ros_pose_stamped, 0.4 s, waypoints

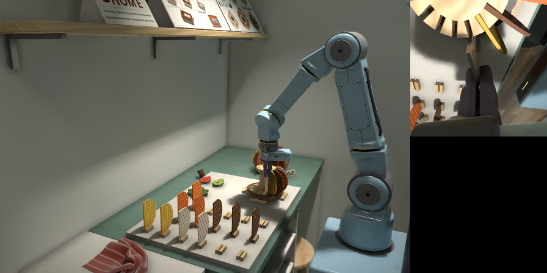R 392 -54 133, 0 0 -100, -92 -39 0, 2. Base. Camera 47 1084 581, 45 -86 -26, -89 -46 0
pose: {position: {x: 0.3923, y: -0.0538, z: 0.1327}, orientation: {x: -0.834, y: 0.551, z: -0.002, w: 0.001}}
gripper: {position: 0.0018}
base: {forward: 0.0000, left: 0.0000, turn_left: 0.000}

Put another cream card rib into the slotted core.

pose: {position: {x: 0.3927, y: -0.0567, z: 0.1303}, orientation: {x: -0.831, y: 0.557, z: -0.003, w: -0.001}}
gripper: {position: 0.0000}
base: {forward: 0.0000, left: 0.0001, turn_left: 0.000}
